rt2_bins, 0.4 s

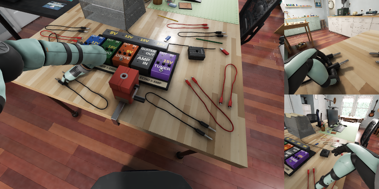R 441 -373 270, 17 62 -76, 96 -27 0, 81, tips 13 -10 103, 18 89 104, 3 90 105. L 599 329 -1, 38 52 -77, 81 -59 0, 3, tips 15 -29 88, 15 -51 89, 5 -36 58. Base. Head -1 44. Camera 192 -3 473, 54 -2 -84, -2 -100 0

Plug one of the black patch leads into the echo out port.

0 128 128 128 128 128 128 0 128 128 128 128 128 128 128 128 128 127 129 128 128 128 128 246 128 134 131 127 123 131 128 128 127 128 128 128 128 128
